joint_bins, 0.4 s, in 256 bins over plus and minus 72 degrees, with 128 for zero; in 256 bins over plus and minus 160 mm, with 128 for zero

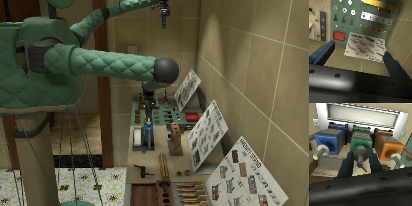R joints 88 15 -115 114 -103 68 -99, 552 108 157, 0 0 -100, -35 94 0, 31. L joints 148 72 -130 96 107 -104 20, 672 619 663, 0 0 -100, 0 100 0, 110. Torso joints 847. Base. Camera 516 -1446 835, 4 93 -35, 100 -4 1

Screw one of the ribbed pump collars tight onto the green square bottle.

121 130 135 128 124 135 213 2 128 128 128 128 128 128 128 255 129 128 128 128
